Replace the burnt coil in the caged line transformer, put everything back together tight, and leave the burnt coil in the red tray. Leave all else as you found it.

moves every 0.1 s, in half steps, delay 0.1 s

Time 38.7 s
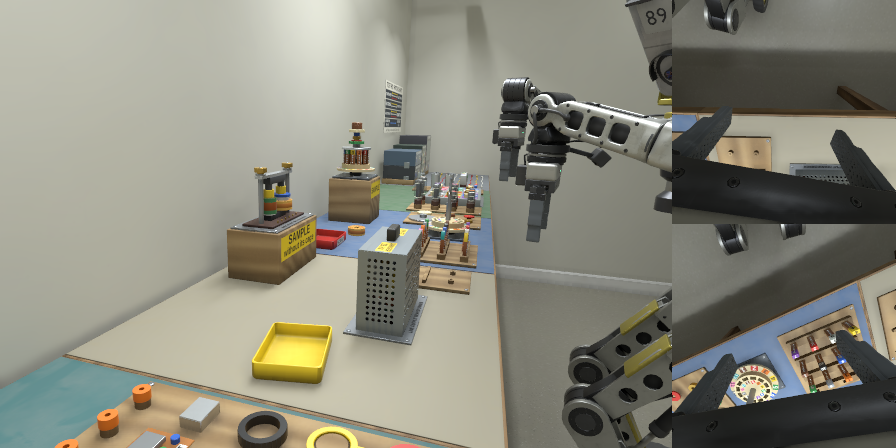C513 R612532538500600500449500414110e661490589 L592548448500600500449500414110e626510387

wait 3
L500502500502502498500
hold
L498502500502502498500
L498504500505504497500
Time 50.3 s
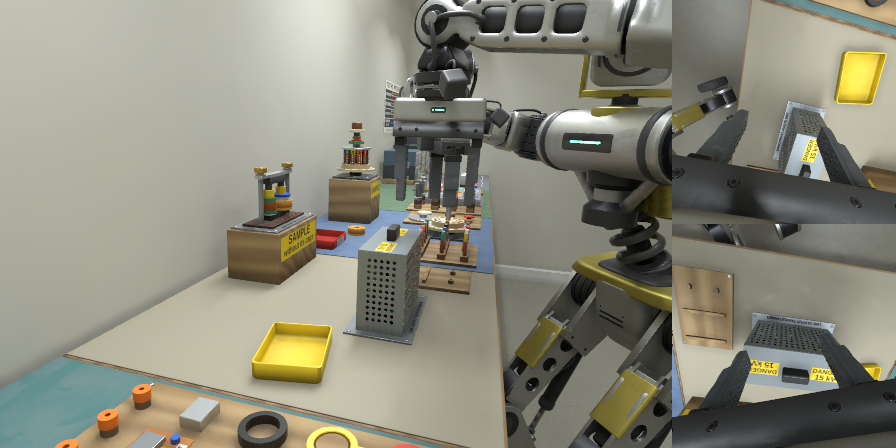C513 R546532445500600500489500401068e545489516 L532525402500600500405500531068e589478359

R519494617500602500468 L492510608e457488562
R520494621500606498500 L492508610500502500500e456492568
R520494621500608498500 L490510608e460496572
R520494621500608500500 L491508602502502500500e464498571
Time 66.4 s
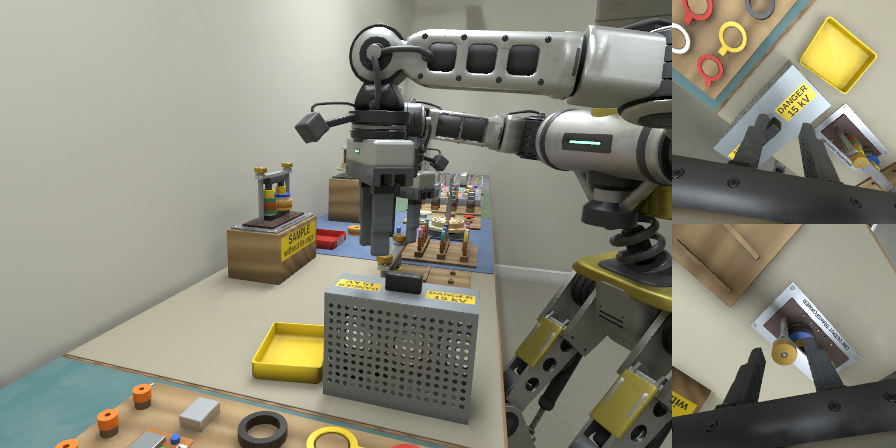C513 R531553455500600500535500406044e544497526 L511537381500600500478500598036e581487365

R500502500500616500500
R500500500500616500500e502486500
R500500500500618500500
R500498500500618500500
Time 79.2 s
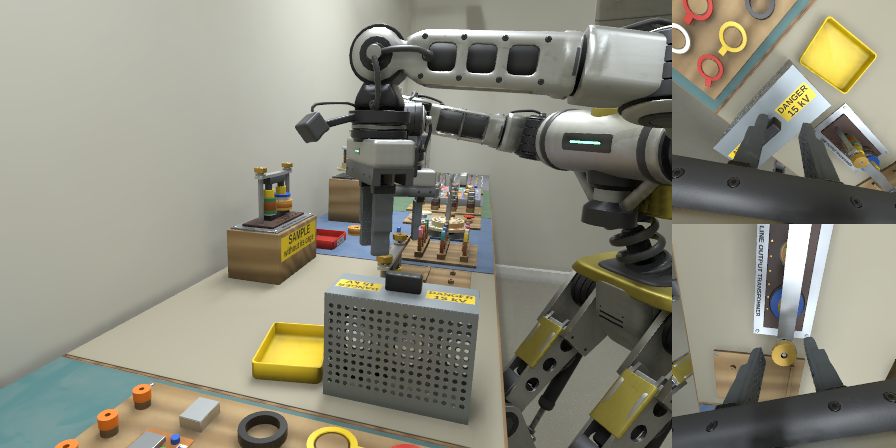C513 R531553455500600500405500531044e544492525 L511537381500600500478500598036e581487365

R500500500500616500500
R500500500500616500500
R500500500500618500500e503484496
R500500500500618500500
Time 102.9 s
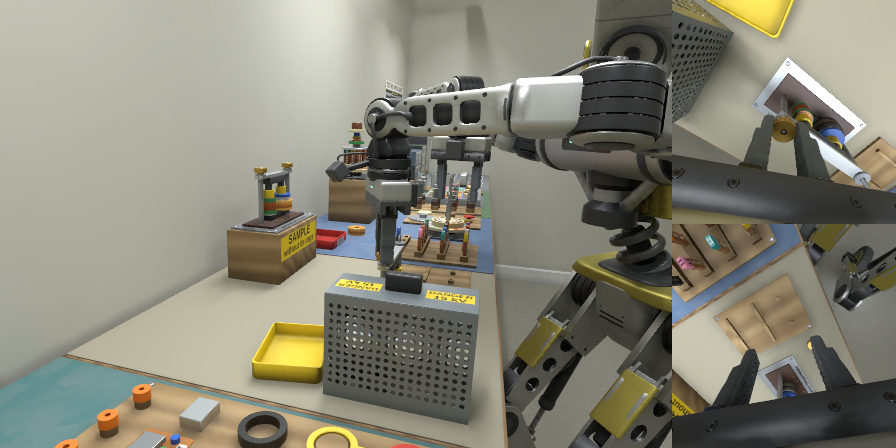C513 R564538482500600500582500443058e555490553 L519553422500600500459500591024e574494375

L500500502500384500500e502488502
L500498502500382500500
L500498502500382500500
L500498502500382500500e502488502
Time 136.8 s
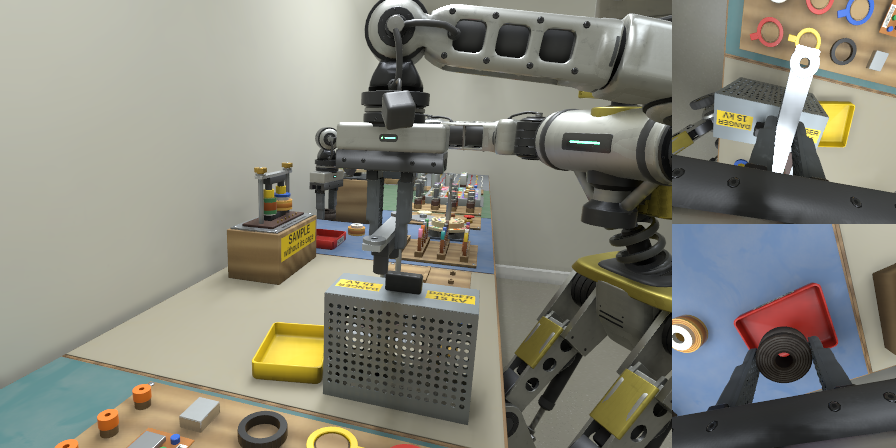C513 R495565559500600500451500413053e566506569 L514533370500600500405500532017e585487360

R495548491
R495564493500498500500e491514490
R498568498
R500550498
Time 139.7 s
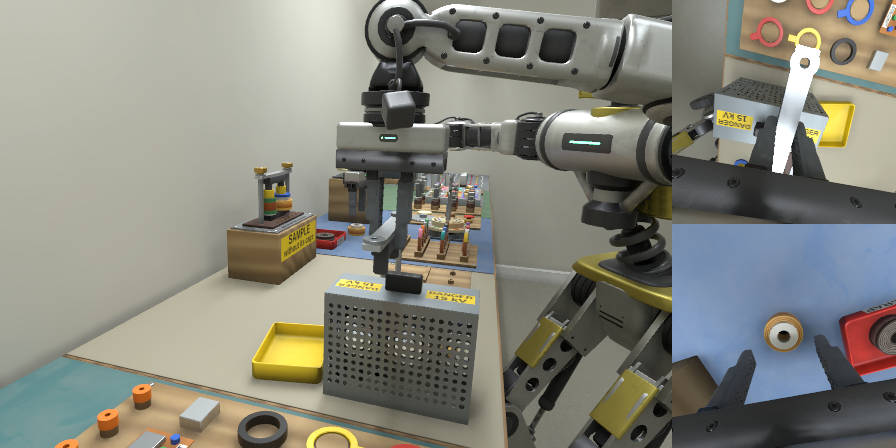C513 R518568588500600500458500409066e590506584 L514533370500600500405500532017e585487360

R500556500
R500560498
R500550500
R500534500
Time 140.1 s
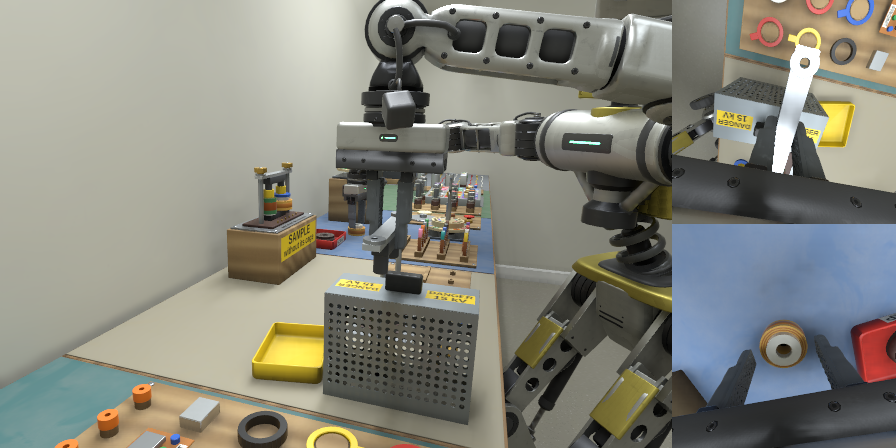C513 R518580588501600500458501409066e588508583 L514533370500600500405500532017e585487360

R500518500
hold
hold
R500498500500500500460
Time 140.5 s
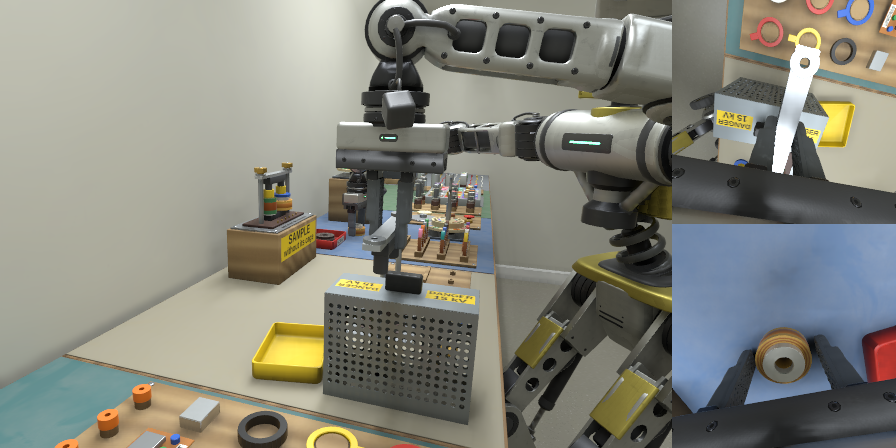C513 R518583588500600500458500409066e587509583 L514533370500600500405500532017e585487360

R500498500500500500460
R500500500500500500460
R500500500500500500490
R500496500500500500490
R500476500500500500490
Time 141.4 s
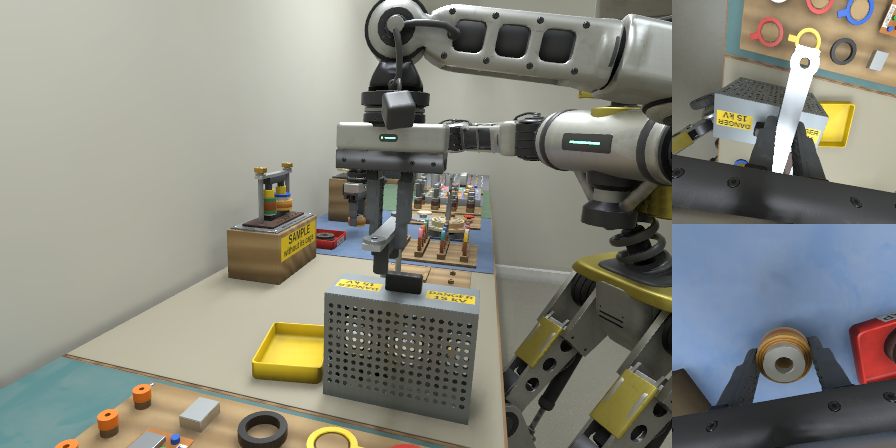C513 R518570587500600500459500409053e590507584 L514533370500600500405500532017e585487360

R499416447500484500500
R498438425500478500500
R495462408498474498500e481490491
R494484400498472498500e473488489 Le500496500
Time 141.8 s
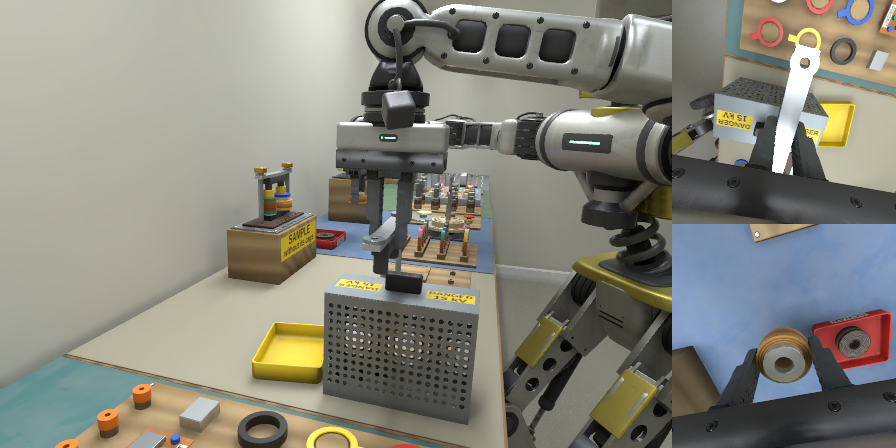C513 R517554571500600500474500403053e588505583 L514533370500600500405500532017e585487360

R495498398500470500500
R497506396500468500500
R497508396498470500500
R495508396498470500500
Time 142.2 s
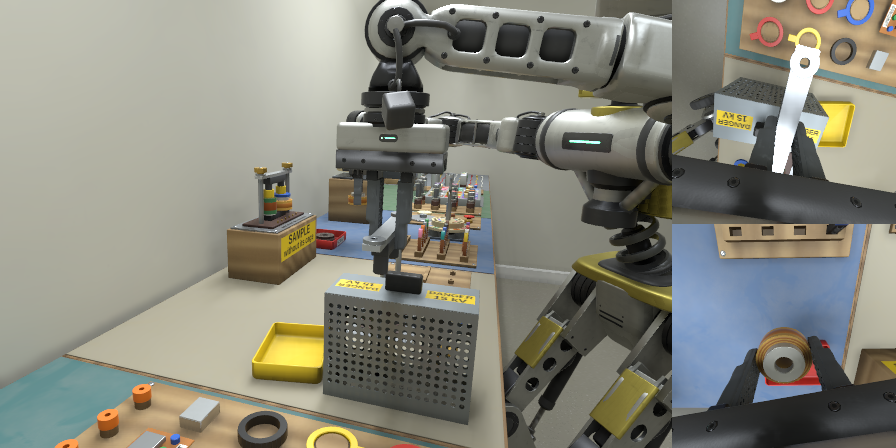C513 R516554551501600501495501400053e581503580 L514533370500600500405500532017e585487360

R495508396498470500500
R497506396498470500500e451494465
R497506398500470500500e450492461
R495506398500470500500e445492452
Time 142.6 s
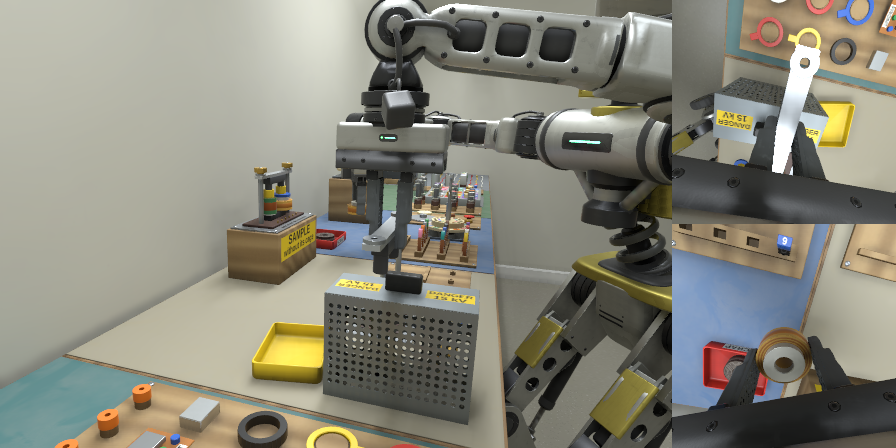C513 R515556525501600500521500402053e569503572 L514533370500600500405500532017e585487360

R495508398500470500500e444496446
R495508398498470502500e448498445
R497506396498468502500e449500439
R497506398500470500500e451498431
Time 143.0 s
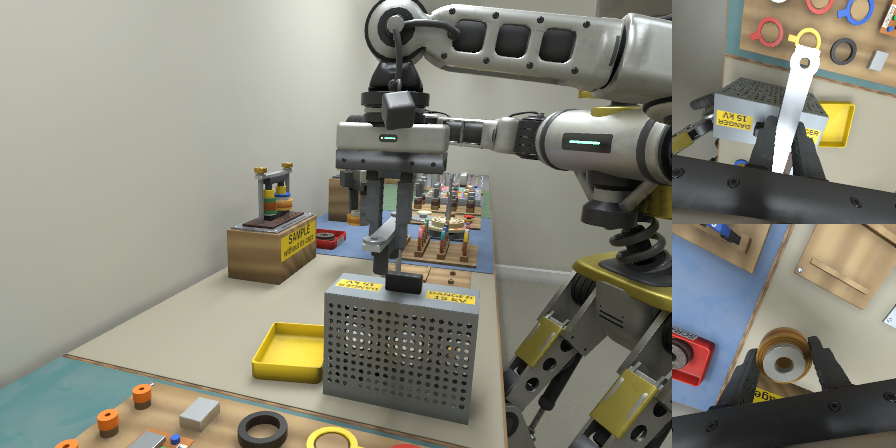C513 R514558504500600500541500409053e557502559 L514533370500600500405500532017e585487360

R495508398500470500500
R495506396498470500500
R497506396498470500500
R497506398500470502500
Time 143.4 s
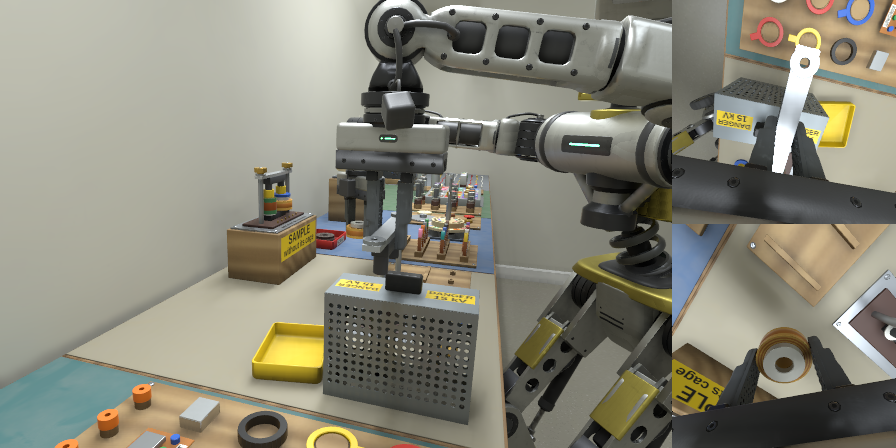C513 R513560478501600500563499423053e548502541 L514533370500600500405500532017e585488360

R497506398500470502500
R503508397500470500500
R515508401500472500500
R540504419498480502500
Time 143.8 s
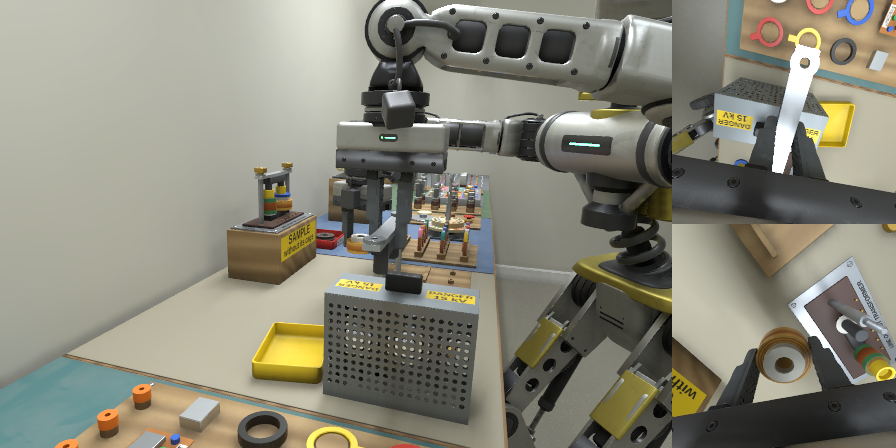C513 R514562456501600501579500439053e543504521 L514533370500600500405500532017e585488360

R563500442498490502500
R563498464500496500500
R546498479
R526500492
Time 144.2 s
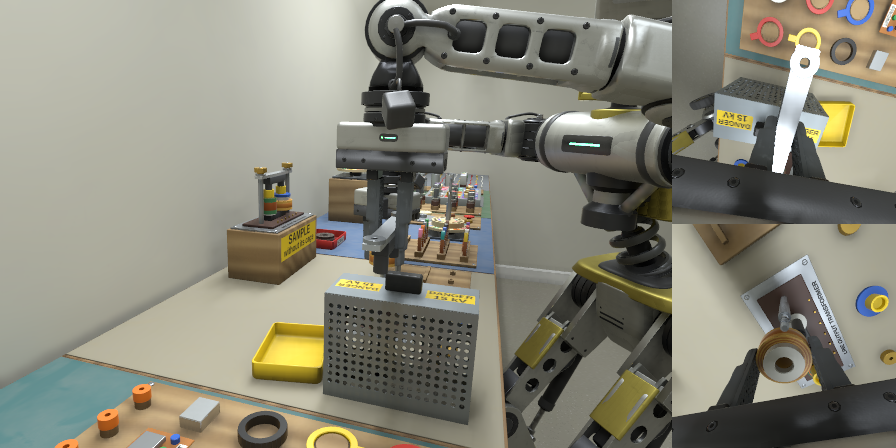C513 R525562447500600500582500443053e543504516 L514533370500600500405500532017e585488360

hold
hold
hold
R500510500
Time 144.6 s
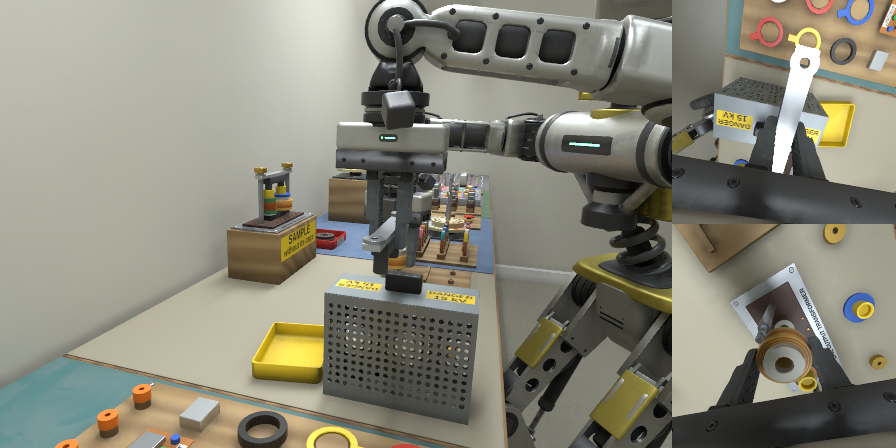C513 R527562446500600500582500443053e543504516 L514533370500600500405500532017e585488360

R502522500
R502526500
R500524500
R500524500
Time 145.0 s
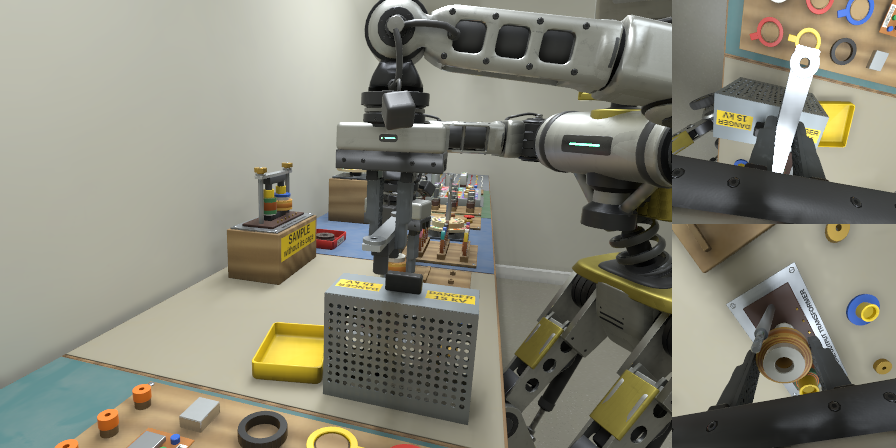C513 R528566446501600500582500443053e543506516 L514533370500600500405500532017e585488360

R500528500
R500528500
R500528500
R500526500
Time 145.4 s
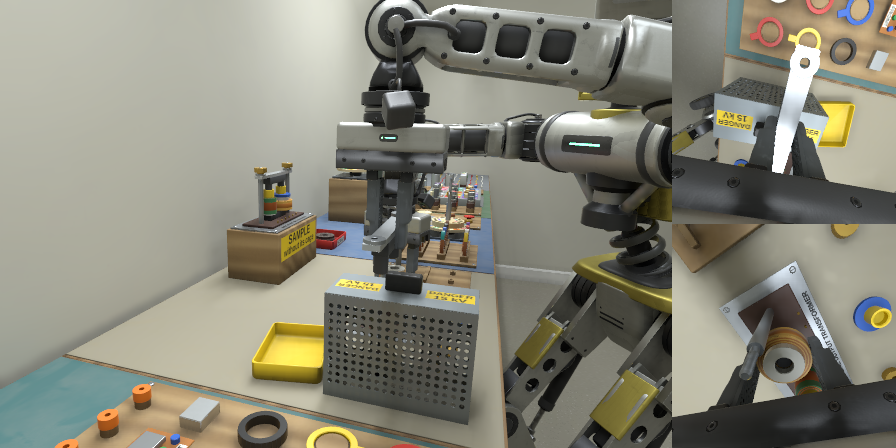C513 R528572446501600500582500443053e543510516 L514533370500600500405500532017e585488360

R500524500
R500512500
R500504500
hold
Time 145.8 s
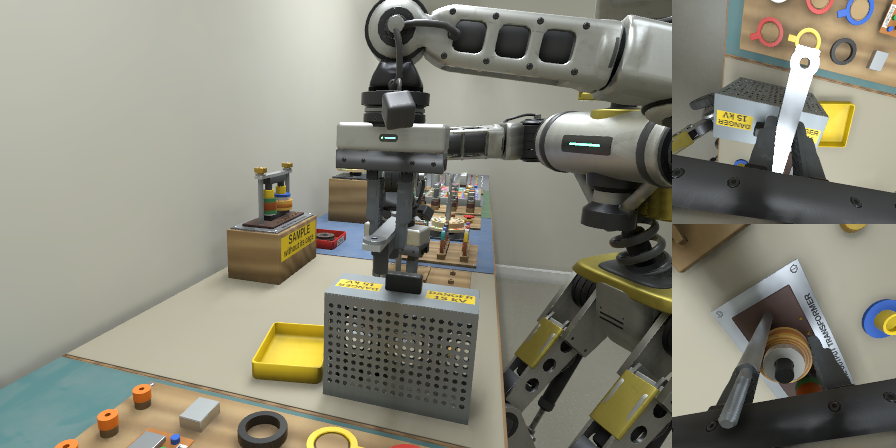C513 R528577446500600500582500443053e543511516 L514533370500600500405500532017e585488360

hold
R500500500498500500510
hold
hold
R500500500
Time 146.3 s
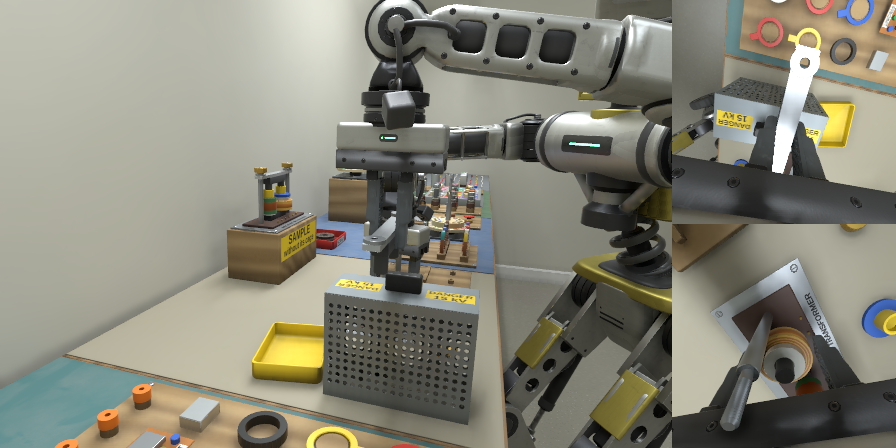C513 R528577446500600499582499443063e543511516 L514533370500600500405500532017e585488360

R500488500
R500464500
R506438499
R517418495
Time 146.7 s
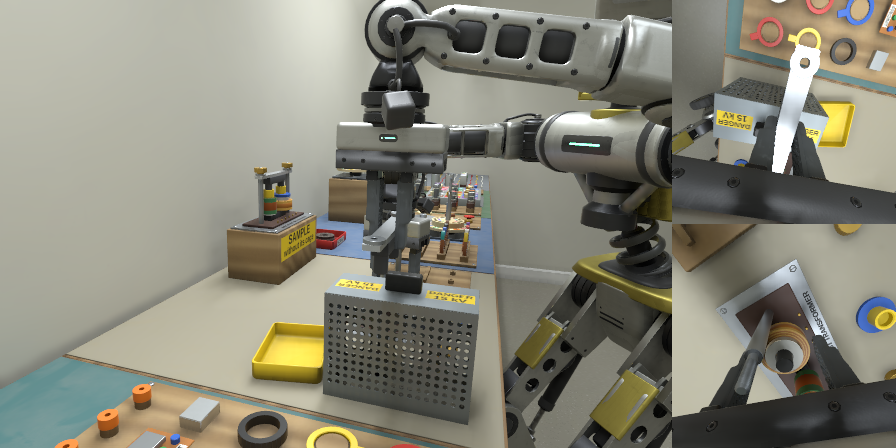C513 R528569446500600499582499443063e543508517 L514533370500600500405500532017e585488360

R541430485
R576470468
R589508454502500500495
R579532442
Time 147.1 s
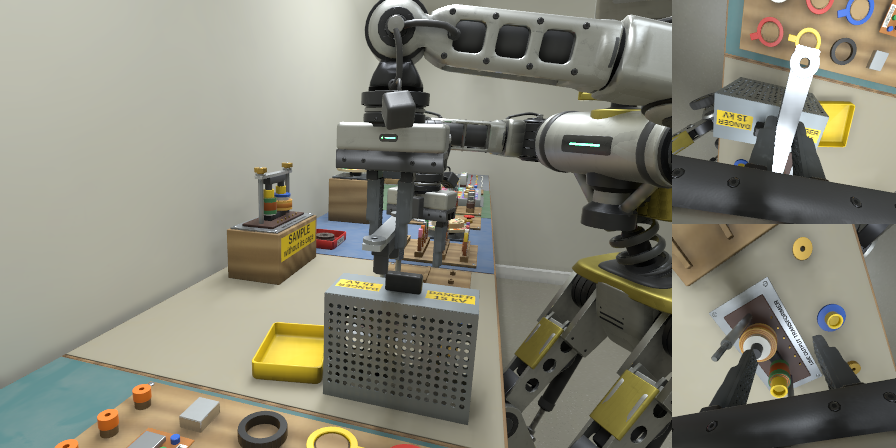C513 R544562438500600500582500443058e543504511 L514533370500600500405500532017e585488360

R560540443
R540534454
R523522473
R510510489
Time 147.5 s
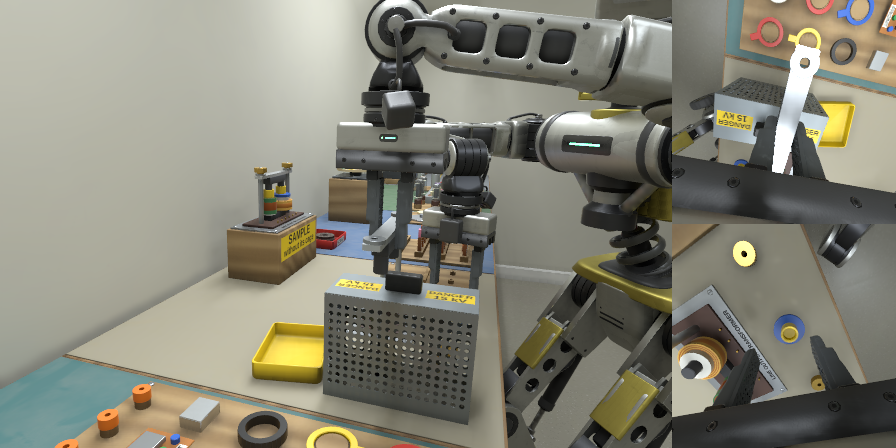C513 R552568429500600500582500443058e544507501 L514533370500600500405500532017e585488360

hold
hold
R500518500
R500538500
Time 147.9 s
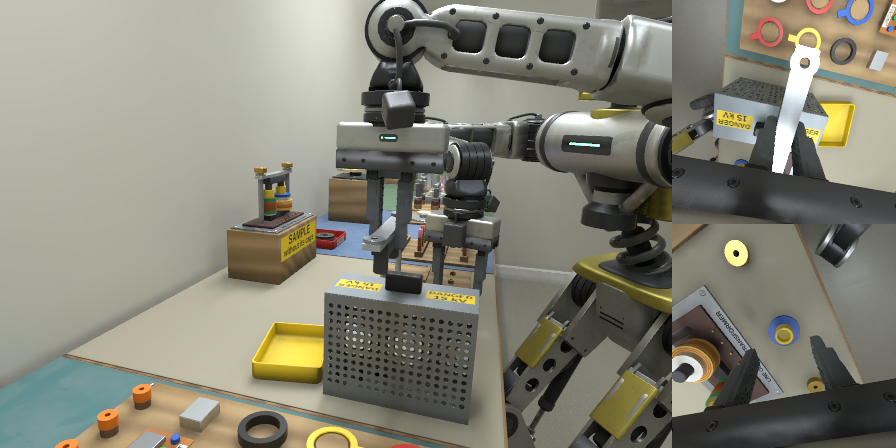C513 R552571429500600500582500443058e544508500 L514533370500600500405500532017e585488360

R500552500
R500556500
R500546500
R500532500
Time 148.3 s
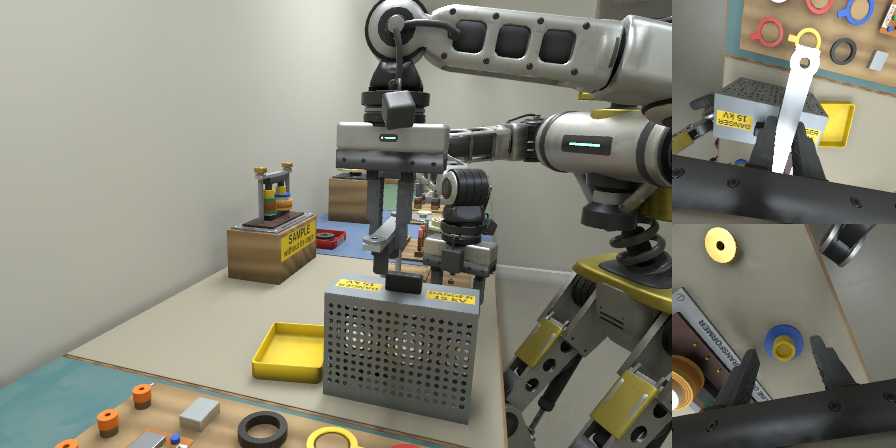C513 R552581429500600500582500443058e544514500 L514533370500600500405500532017e585488360

R500516500
R500506500
hold
hold
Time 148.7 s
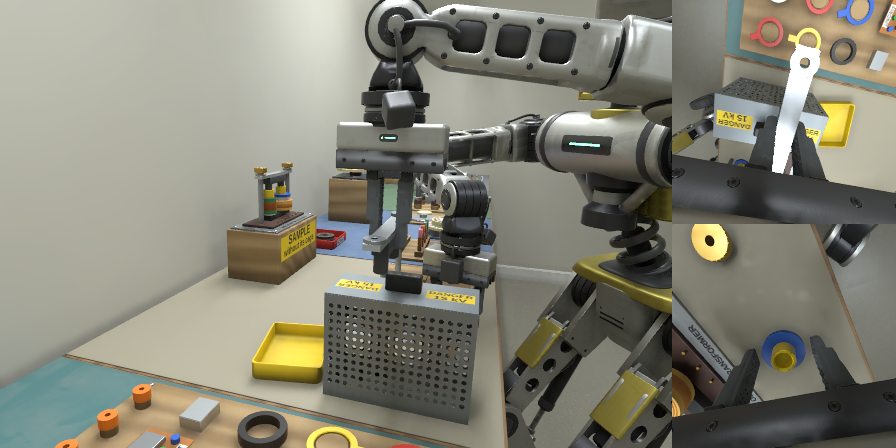C513 R552584429500600500582500443058e545515499 L514533370500600500405500532017e585488360

R500498500498500500460
R500498500498500500460
R500500502500500500460
R500500502500500500490
R500498500500500500490
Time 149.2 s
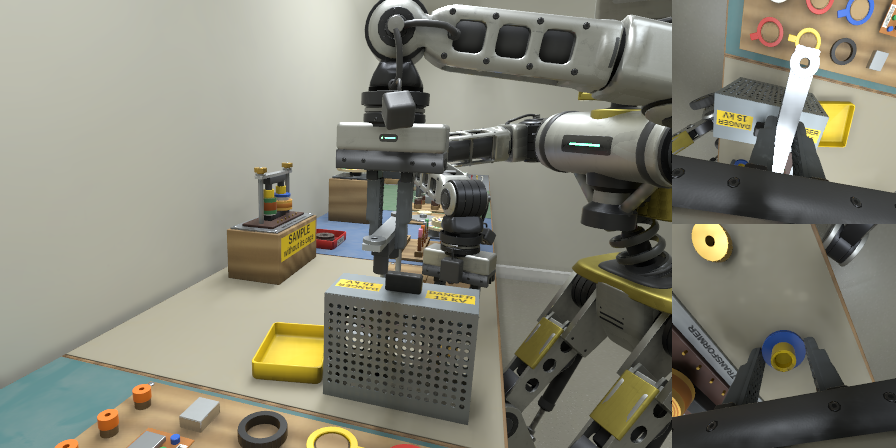C513 R552584429500600499582499443045e544515500 L514533370500600500405500532017e585488360

R500482500500500500490
R500462502
R494444509
R487434516
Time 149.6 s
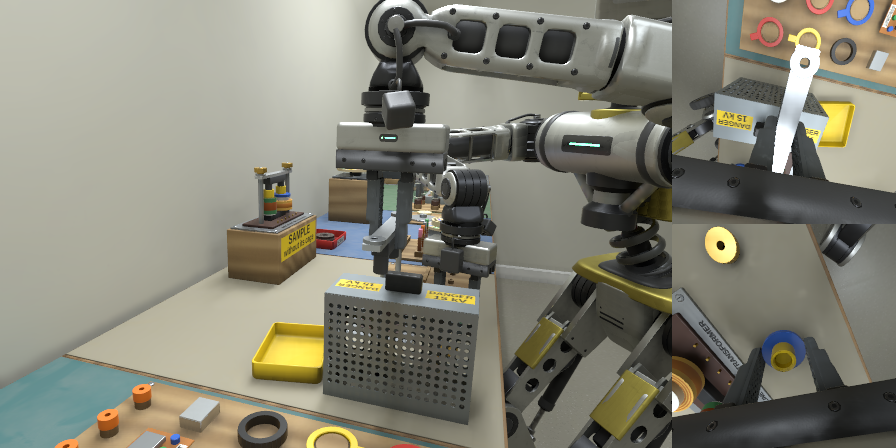C513 R551574430500600499582499443045e544511502 L514533370500600500405500532017e585488360

R474438532
R462450544
R447466548
R440478545
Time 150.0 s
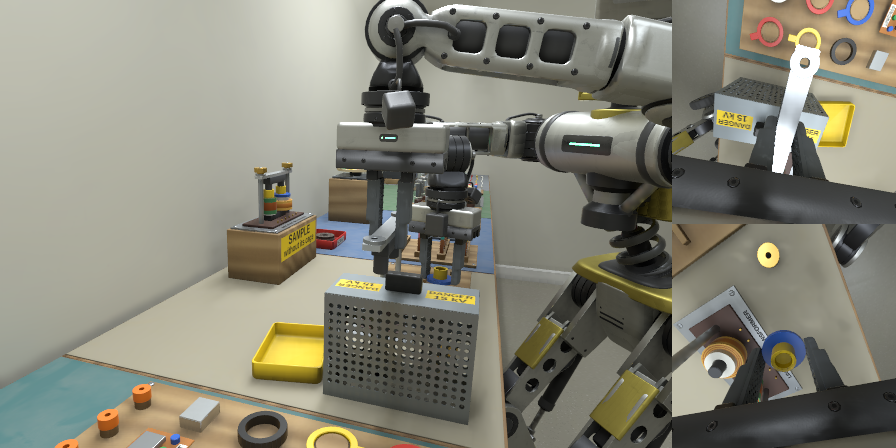C513 R543565439500600499582499443045e543506511 L514533370500600500405500532017e585488360

R435488538
R437496528
R448500518
R463500512
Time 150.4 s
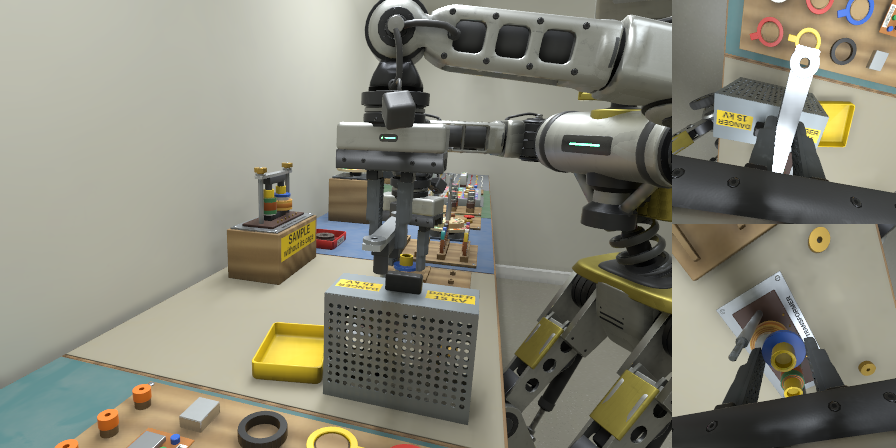C513 R529563445501600499582499443045e543505516 L514533370500600500405500532017e585488360

R481500507
hold
hold
hold
hold
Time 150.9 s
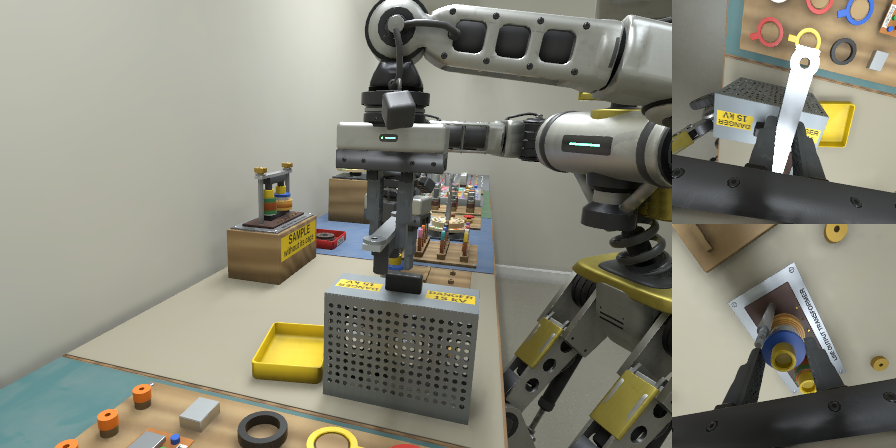C513 R527563446500600499582499443045e543505517 L514533370500600500405500532017e585488360

hold
hold
R502498498
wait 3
R498510500
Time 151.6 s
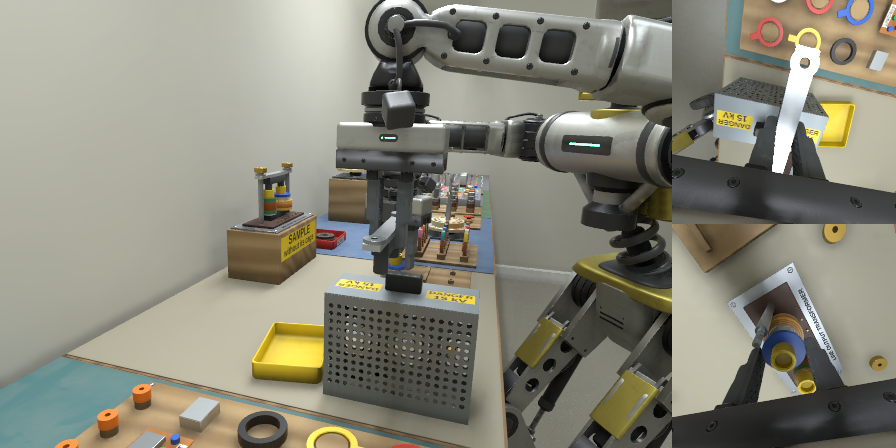C513 R528563446500600499582499443045e543505517 L514533370500600500405500532017e585488360

R498520500
R500522502
R500520502502498502500
R500520500
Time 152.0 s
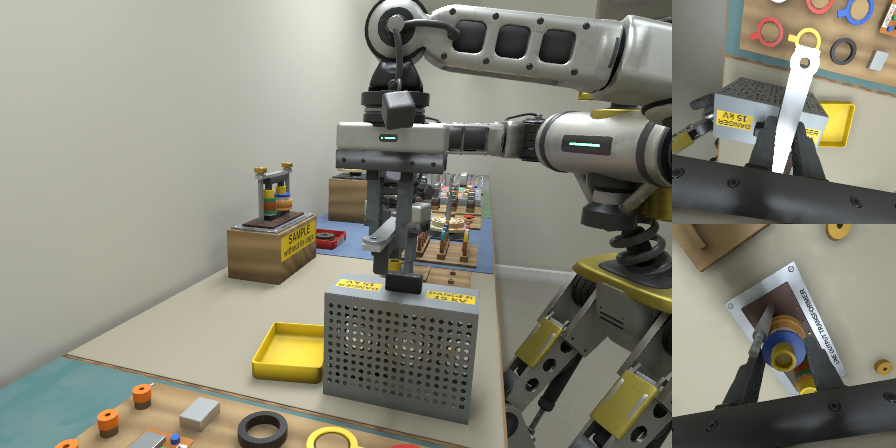C513 R527568446500600500583500444045e543507516 L514533370500600500405500532017e585488360

R500518500500500500500
hold
hold
R500502500
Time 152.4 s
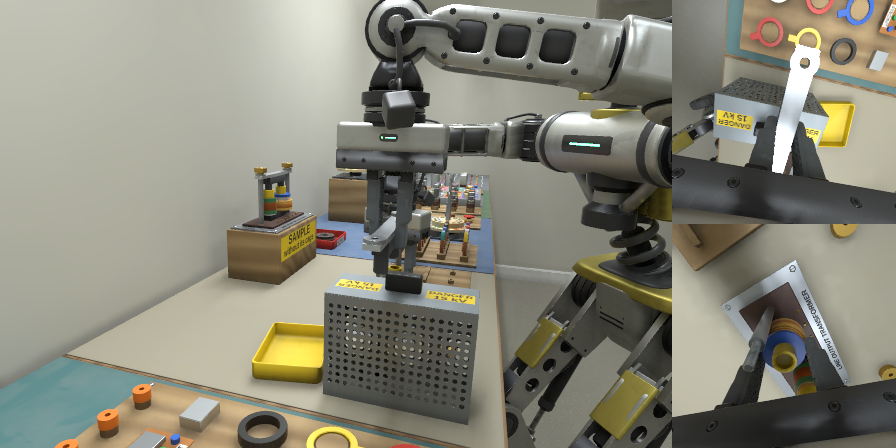C513 R527570446500600500582500443045e543508516 L514533370500600500405500532017e585488360

hold
R500502500500500500510 L501498504
L504500527
R500498500 L508500552
R500474500 L513500579
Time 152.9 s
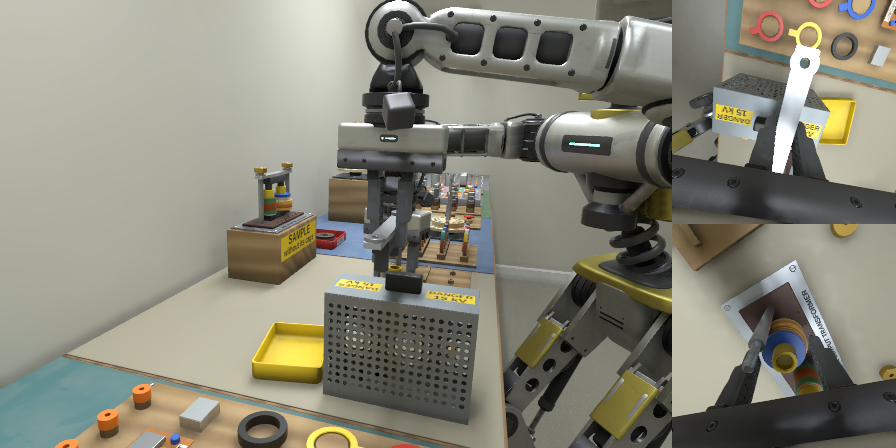C513 R527569446500600500582500443055e543508516 L515533378500600500405500532017e585488360

R506450499 L516502598
R534444490 L517504606e486490522
R566456483500500500483e502468490 L516504608e483488530
R590486493500494500500 L519502607e480490533
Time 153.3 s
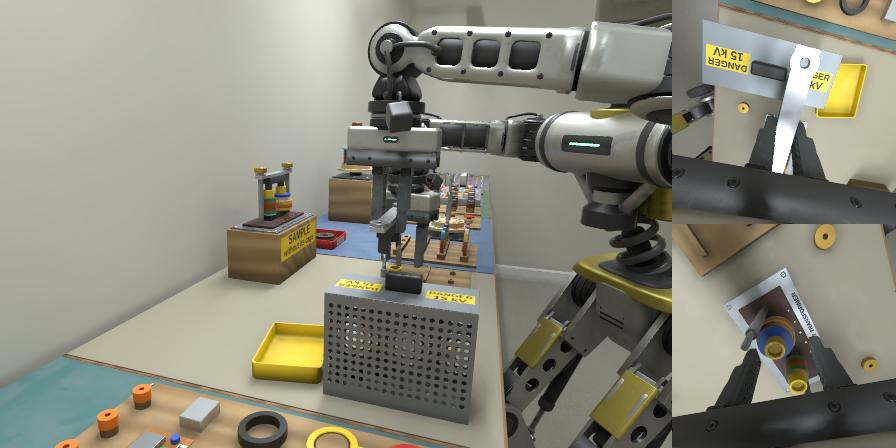C513 R537559443500600500583500444038e543502516 L519534401500600500405500532017e582486365

R601518515500488500500 L519504607e477492539
R595536538500482500500 L516504608e474494546
R581542552500478498500 L518506609e473496552
R561536549500482498500 L519506607e474494557
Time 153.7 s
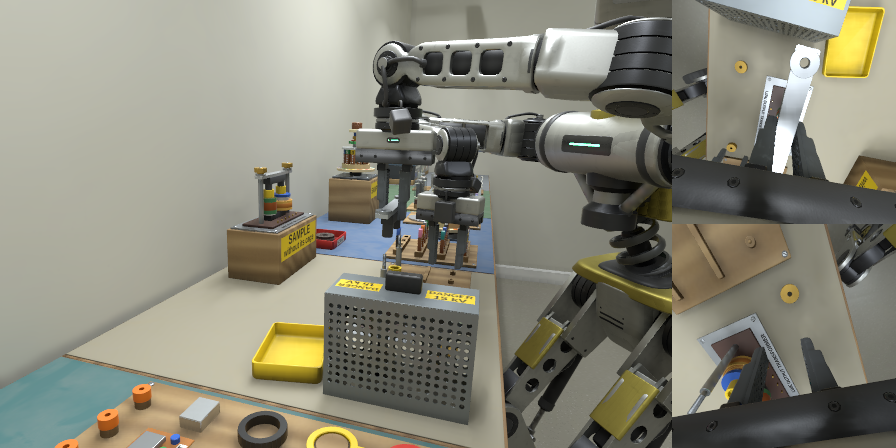C513 R557566452500600500590500456038e543504522 L523536425500600500405500532017e577485375

R541526533500488498500 L516512600e474500559
R521514518 L510544571e479516539
L506576536e485530516
L502574512
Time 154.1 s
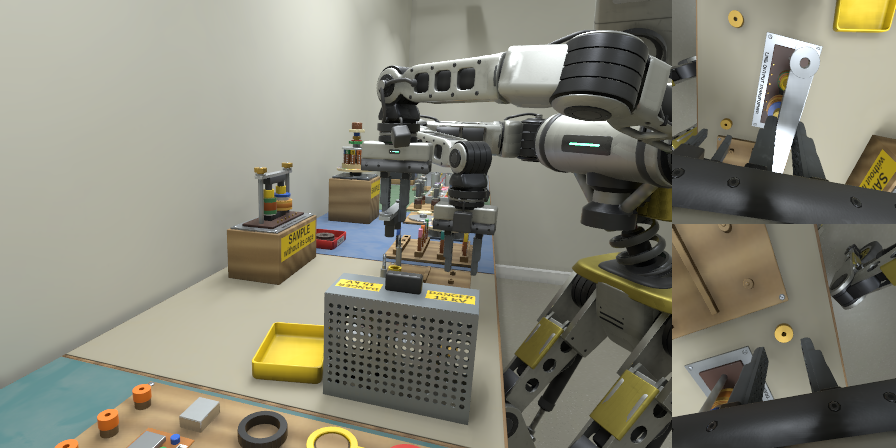C513 R561569455500600500591500459038e543506525 L525545438500600500405500532017e572488384

L502554502
L500526500
hold
hold
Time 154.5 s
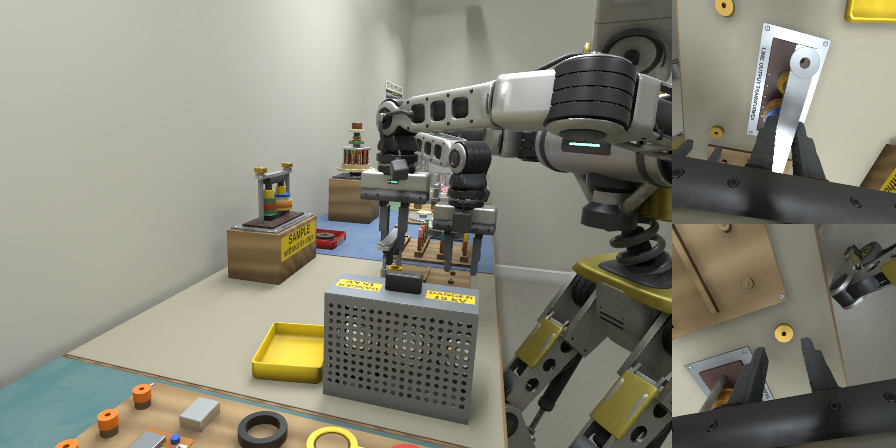C513 R561569455500600500591499459038e543506525 L525552439500600500405500532017e571491383

L500506498
L500512498
L500516498
L500516498
L500518500
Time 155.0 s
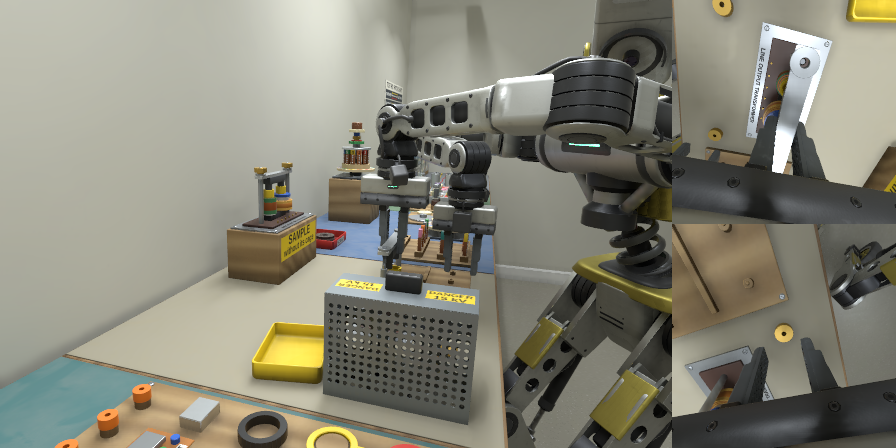C513 R561569455500600500591499459038e543506525 L525556438500600500405500532017e571493383

L500520500
L500520500
L500516500
L500508500
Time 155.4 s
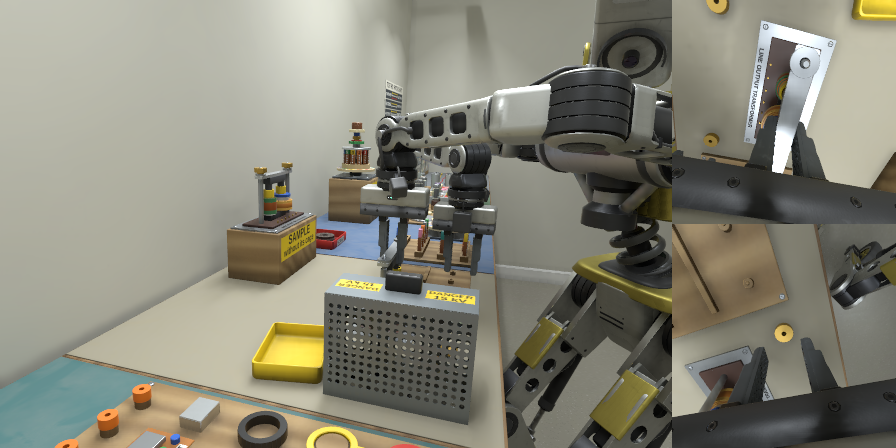C513 R561569455500600500591499459038e543506525 L525560438500600500405500532017e570496383

hold
L500500500
hold
R500502500 L500502500498500500521
R500518500
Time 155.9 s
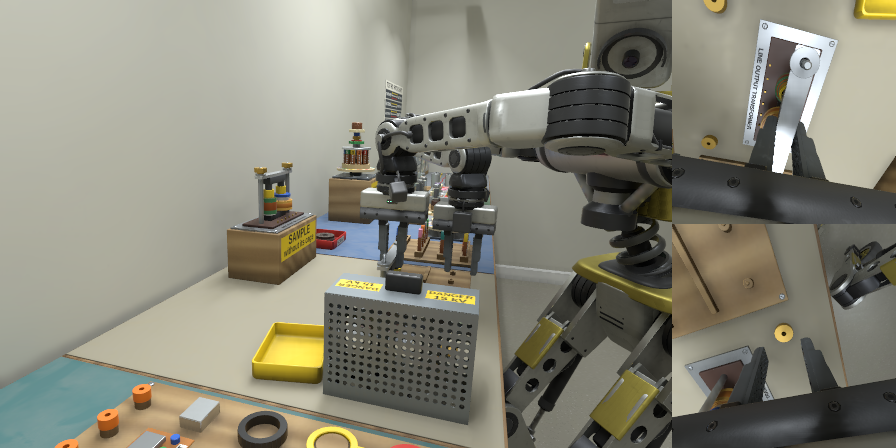C513 R561569455500600500591500459038e543506525 L525561438500600500405500532026e570496383

R500536500500500502500 L500496500
R500550500 L500474500
R500554500 L501450496500494500500
R500546500 L502440476500466500500e513462484
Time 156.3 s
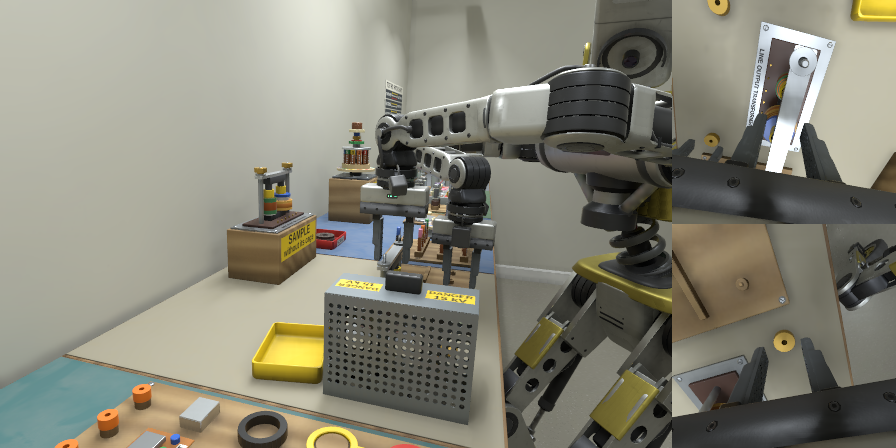C513 R561580455500600500591500459038e543512524 L525553437500600500404500527038e571493383

R500532500 L504444454500436500500e522460467
R500516498 L504460440500414500500e525470458
R500504500500500500462 L505478432500402500500e528480452
L506486430500398500500e530482452
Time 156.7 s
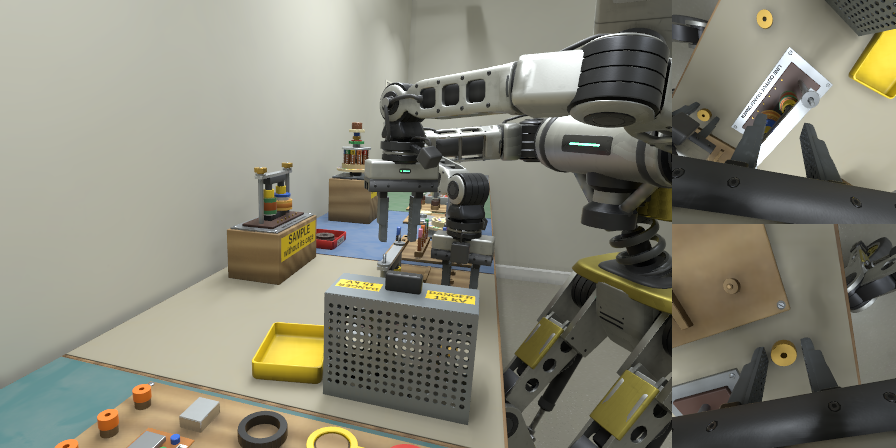C513 R561583455500600500591500459023e543514524 L526546424500600500408500461038e576486374

L508486430500396500500e530484456
L506484430500396500500e531484459
L506486430500398500500e531484463
L506486430500398500500e532484465
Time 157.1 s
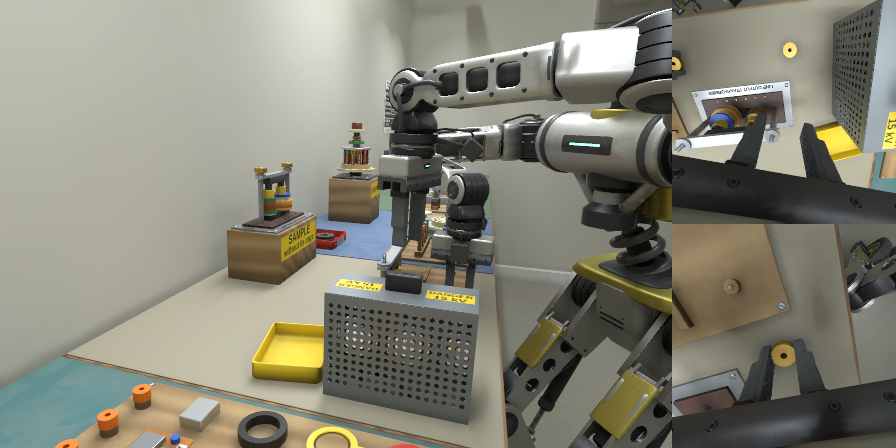C513 R561583455500600500591500459023e543514524 L527542408500600500463500407038e583483365

R500496500 L506486430500396500500e532486467
R500470500 L506488430500396500500e532488469
R500438500 L506486430500398500500e531488473
R494406499 L506486430500398500500e531490475
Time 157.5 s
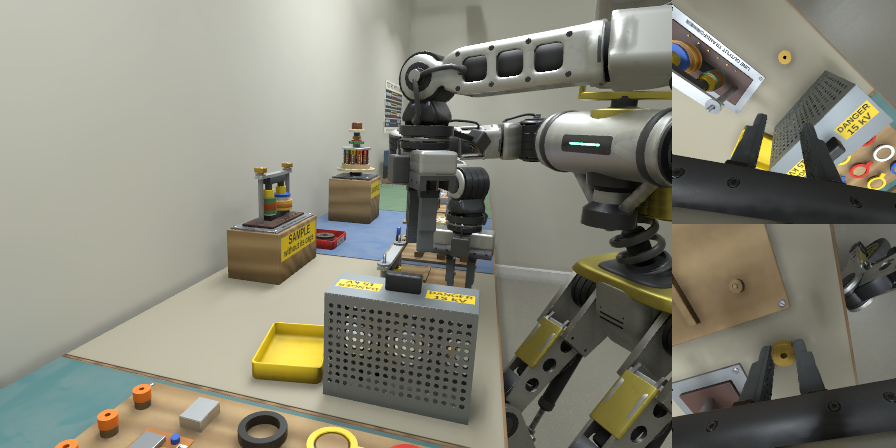C513 R561577455500600499591500459023e543510524 L528540394500600500532500405038e590480358

R482386499 L505486434500402500500e528492478
R458388499502498500500 L505488446500420500500e523492484
R433402499 L505492460500442500500
R407432499500496498500 L501496480500468500500
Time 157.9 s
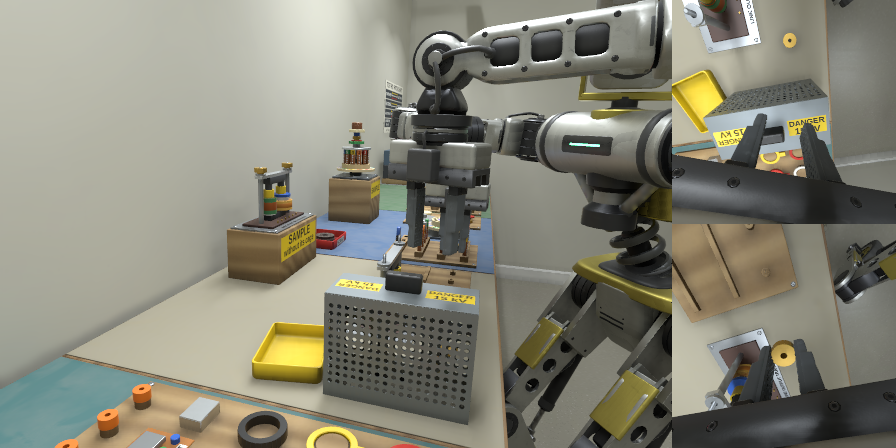C513 R549551455500600500592500460023e544498527 L530537382500600500582500443038e596478354

R391464498
R403484498500498502500
R432492497500498502500
R464496498
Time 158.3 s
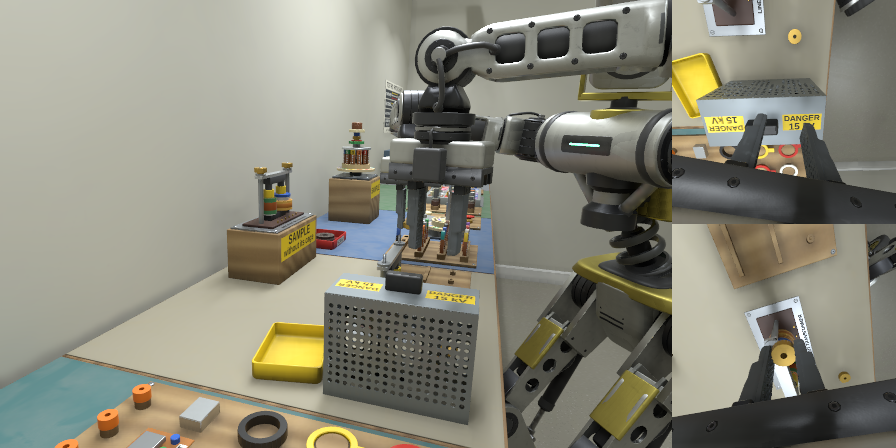C513 R532547455501600500593500462023e544497526 L529537381500600500583500445038e596478353

hold
hold
hold
R500510500
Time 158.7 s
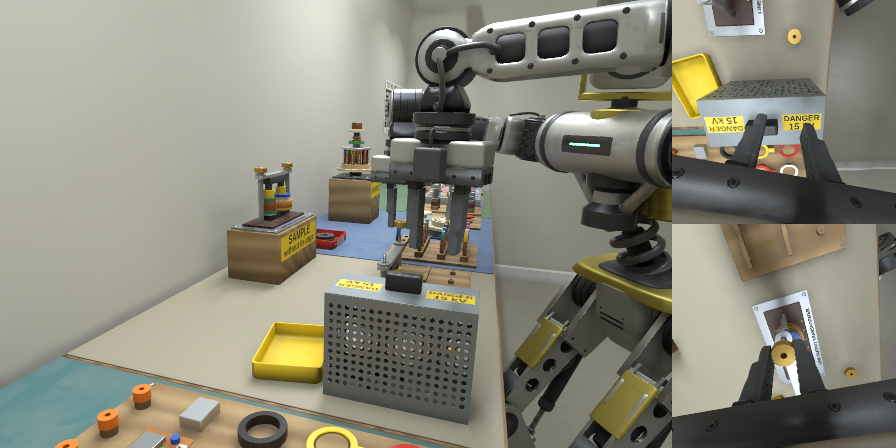C513 R531547455500600500593500462023e544497525 L530537382500600500583500444038e596478353

R502520500
R502522500
R500518500
R500516500
